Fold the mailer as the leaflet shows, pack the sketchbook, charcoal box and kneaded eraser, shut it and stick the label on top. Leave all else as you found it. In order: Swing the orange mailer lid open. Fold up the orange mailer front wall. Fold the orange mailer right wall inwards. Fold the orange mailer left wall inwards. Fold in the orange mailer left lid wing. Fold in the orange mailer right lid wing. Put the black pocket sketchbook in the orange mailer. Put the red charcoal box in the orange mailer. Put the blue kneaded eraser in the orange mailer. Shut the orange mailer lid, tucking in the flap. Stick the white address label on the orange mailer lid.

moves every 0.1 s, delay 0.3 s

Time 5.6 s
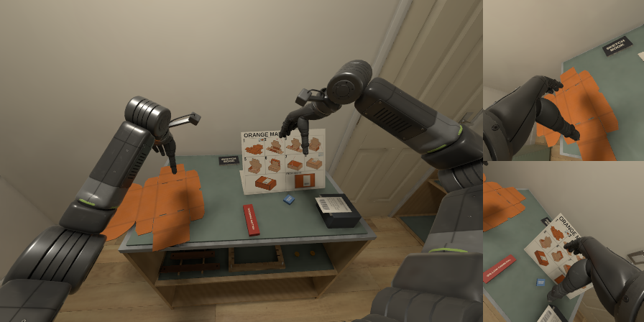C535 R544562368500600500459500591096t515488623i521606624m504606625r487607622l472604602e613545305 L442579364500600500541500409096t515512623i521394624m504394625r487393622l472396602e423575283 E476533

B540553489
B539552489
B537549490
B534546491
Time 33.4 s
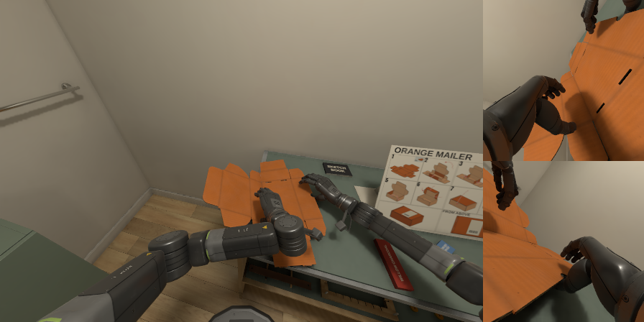C540 R570634366455567559459426553051t515514624i521579626m504579625r488580622l472581609e623593257 L523630338470589534486531406071t515496624i521411625m504410625r487410622l473411609e455609291 E500538

L517505498488502489500e503492506
L517505498488502489500e502492506
L516505498488502489500e502492506
L514507498489501490500e501492506
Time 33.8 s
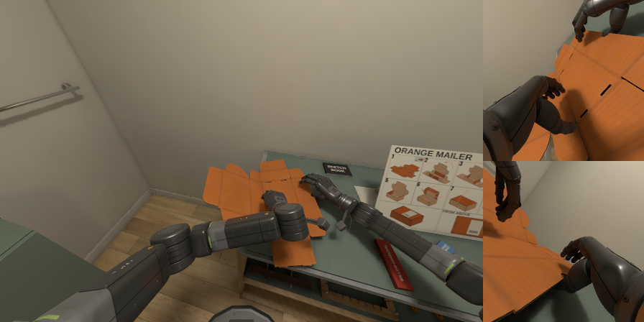C540 R570634366455567559459426553051t515514624i521579626m504579625r488580622l472581609e624593257 L532633336487598515487513402071t515496624i521411625m504410625r487410622l473411609e457605294 E500538

L507511499e498493506
L501514499e497494505
L499513499e497495504
L498510499e498496503
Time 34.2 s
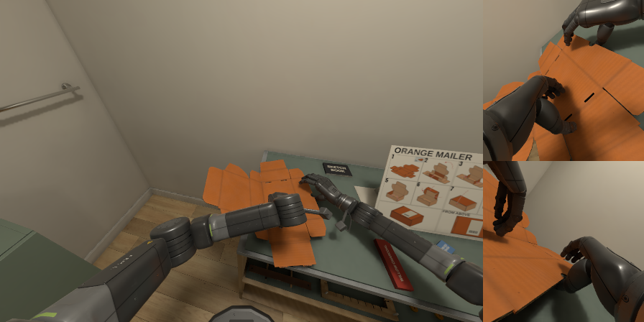C539 R570634366455567559459426553051t515514624i521579626m504579625r488580622l472581609e624593257 L538636335500600501487500401071t515496624i521411625m504410625r487410622l473411609e458602296 E500538

Rt501502500 L498510499499500500500i500500501e499497502
R498495500 L498511499t500499500e499499501
R495488501498500498500t502504500 L497510499
R491481501495500496500t502506500
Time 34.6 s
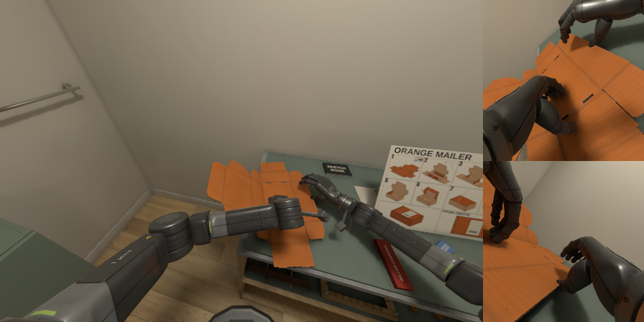C539 R570635366455567559459426553053t514511624i521579626m504579625r488580622l472581609e623593257 L539640336501600501487501401071t515497624i521411625m504410625r487410622l473411609e456599299 E500538

R488480501494498495500 Lt500498501m501500501
R485483502492496494500t502507500 Li501498500
R482485503490494492500t502508500
R481487502490493491500
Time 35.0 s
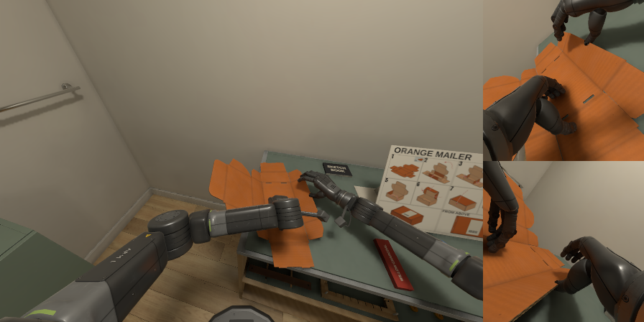C539 R567629366457572555455431556054t514511624i521579626m504579625r488580622l472581609e626587260 L539640336501600501487501401071t515497624i521412626m503411625r487410622l473411609e456599299 E500538

R480491502491492492500t503510499 Lt500495500i500501500m501501500
R479493501493492493500 Lt500488500i499505500m500503500
R478496501493491493500t504510499 Lt500481499i499509500m500505500
R478498500494489493500t504509499 Lt501480499
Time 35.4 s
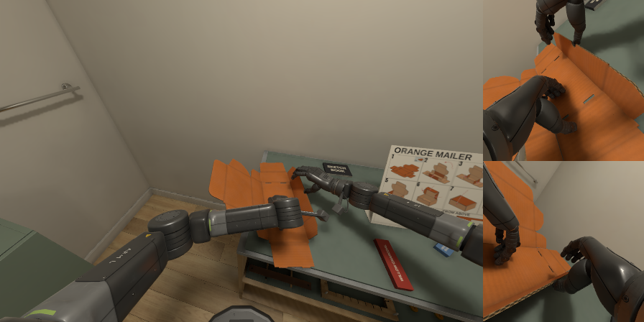C539 R560626366462583540442445559053t513511625i521579626m504579625r488580622l472581609e627571271 L539641336501600500487501401071t515497625i522410626m504411625r487410622l473411609e456599299 E500538

R477501500494487493500t505508500 Lt501485500m501503501
R477504500494486493500t505508500e483490524 Lt501494500i500503500m500499500
R478506500495485494500e482495522 Lt500499500i500501500
R481507499496486494500t505506500 Lt500502500i500499500m500498500
